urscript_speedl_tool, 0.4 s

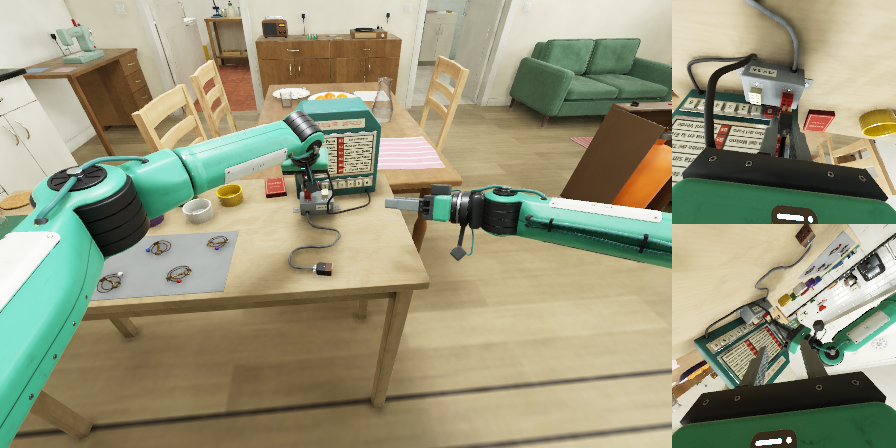R 130 378 535, -87 21 45, -49 -45 -75, 47. L -82 418 701, -5 84 54, -100 -1 -9, 17. Camera 523, 0 64 77, 100 0 0

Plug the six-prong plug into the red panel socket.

speedl(in_tool([0.000, 0.000, 0.000, 0.00, 0.00, 0.00]), a=5) # right
rq_move(146) # right
speedl(in_tool([0.008, 0.000, 0.015, 0.00, 0.00, 0.00]), a=5) # left
rq_move(255) # left
